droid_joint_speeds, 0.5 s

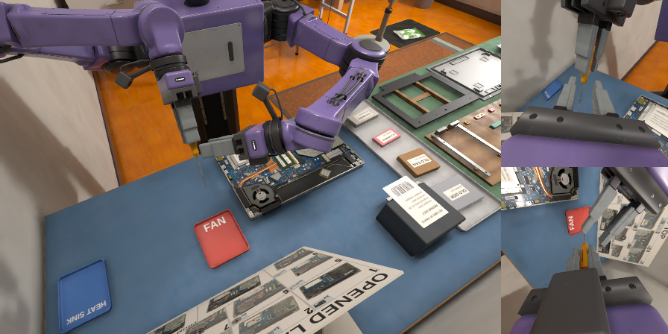R joints 136 46 74 132 -63 -94 8, 441 -111 1017, 60 0 -80, 77 26 58, 16. L joints 84 28 102 83 -9 -77 97, 474 -77 1004, -40 -86 -31, -69 50 -52, 32. Torso joints 632. Base. Camera 846 -97 1390, -60 16 -78, 31 95 -4

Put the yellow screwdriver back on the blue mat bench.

[0.00, 0.00, 0.00, 0.00, 0.00, 0.00, 0.00, 1.00, 0.00, -0.06, -0.05, 0.06, -0.10, 0.18, -0.03, 0.66, 0.000, 0.000, 0.000, 0.000]
